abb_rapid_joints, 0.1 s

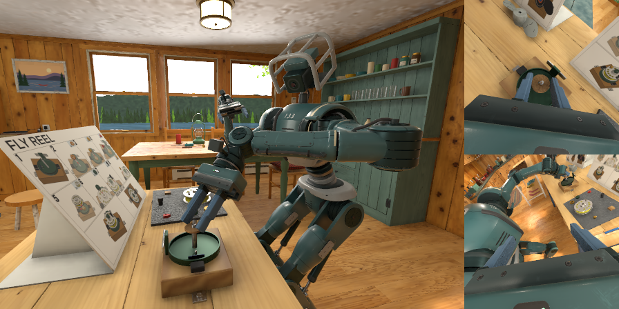R joints 44 44 6 129 -54 93 2, 291 -157 287, -4 90 -43, 97 -7 -23, 110. L joints 86 75 -88 112 -137 76 79, 524 452 96, 59 43 -68, 60 -80 1, 35. Torso joints 276. Base. Camera 547 861 305, -23 -96 -18, -97 23 1
T_ROB_R: MoveAbsJ [43.6,43.9,5.9,128.6,-54.3,93.1,1.5], vmax, fine, tool0;
T_ROB_R: g_MoveTo 110.0;
T_ROB_L: MoveAbsJ [86.1,75.3,-87.8,111.6,-137.1,76.5,79.4], vmax, fine, tool0;
T_ROB_L: g_MoveTo 35.2;
Set_torso [276.0];
Set_base [0.0,0.0,0.0];

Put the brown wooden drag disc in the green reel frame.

T_ROB_R: MoveAbsJ [43.7,43.9,5.8,128.6,-54.3,93.1,1.5], vmax, fine, tool0;
T_ROB_L: MoveAbsJ [84.1,75.1,-88.6,111.2,-139.0,74.8,81.0], vmax, fine, tool0;
T_ROB_L: g_MoveTo 25.3;
Set_base [-0.1,0.0,0.0];
